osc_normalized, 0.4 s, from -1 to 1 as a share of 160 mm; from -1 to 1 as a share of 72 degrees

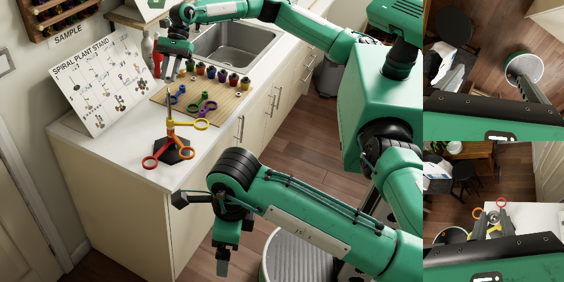R 714 -16 326, 9 70 -71, 99 -13 -1, 25. L 437 548 334, 0 0 -100, 0 -100 0, 110. Base. Camera 415 933 979, 11 -72 -69, -98 -18 3

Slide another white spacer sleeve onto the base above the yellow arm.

[0.004, 0.050, -0.013, -0.003, -0.004, 0.039, 1.00, -0.005, -0.003, 0.003, 0.000, 0.000, 0.000, -1.00, 0.000, 0.001, -0.001]
